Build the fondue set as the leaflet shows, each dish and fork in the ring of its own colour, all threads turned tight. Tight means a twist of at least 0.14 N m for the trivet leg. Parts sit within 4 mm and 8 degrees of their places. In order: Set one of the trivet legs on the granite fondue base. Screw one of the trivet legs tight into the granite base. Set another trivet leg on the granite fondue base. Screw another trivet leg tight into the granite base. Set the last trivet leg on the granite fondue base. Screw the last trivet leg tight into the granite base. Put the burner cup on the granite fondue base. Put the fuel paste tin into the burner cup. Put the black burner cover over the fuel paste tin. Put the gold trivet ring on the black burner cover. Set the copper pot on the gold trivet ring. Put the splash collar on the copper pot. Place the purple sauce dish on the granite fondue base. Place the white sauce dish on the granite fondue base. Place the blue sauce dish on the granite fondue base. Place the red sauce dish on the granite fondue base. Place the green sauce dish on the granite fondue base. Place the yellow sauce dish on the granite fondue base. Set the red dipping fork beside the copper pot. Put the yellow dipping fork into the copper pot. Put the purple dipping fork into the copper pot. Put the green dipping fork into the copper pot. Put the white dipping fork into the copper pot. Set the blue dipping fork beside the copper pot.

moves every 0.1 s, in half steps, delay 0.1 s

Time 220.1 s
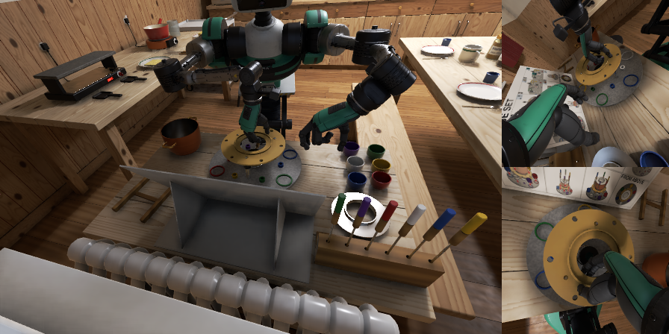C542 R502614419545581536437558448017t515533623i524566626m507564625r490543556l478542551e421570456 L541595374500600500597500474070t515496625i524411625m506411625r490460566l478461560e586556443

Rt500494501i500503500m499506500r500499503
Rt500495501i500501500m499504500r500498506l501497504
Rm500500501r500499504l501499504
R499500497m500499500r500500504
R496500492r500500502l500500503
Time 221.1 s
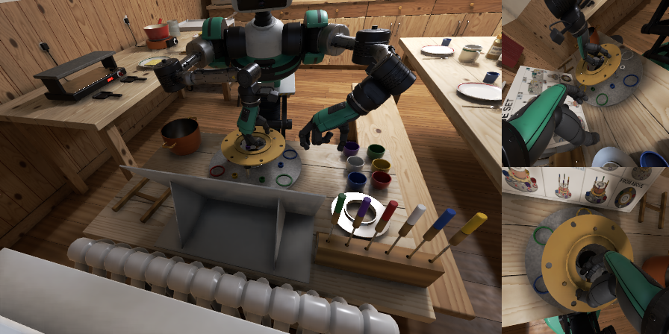C542 R501613416545581536437558448028t515525625i524569625m506568625r490541565l478539559e422570455 L541595374500600500596500474070t515496625i524411625m506411625r490460566l478461560e586556443

R501456503
R503448507
R507444512e504464498
R508450513e504456498
R507462512e503462499
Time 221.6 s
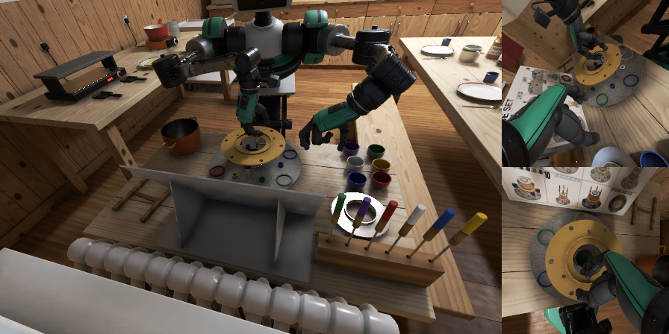C542 R502601418545582536437558448028t515526624i524569625m506568625r490540566l478539559e422562455 L541595374500600500596500474070t515496625i524411625m506411625r490460566l478461560e586556443

R503480509e500480500
hold
hold
R500498500
hold
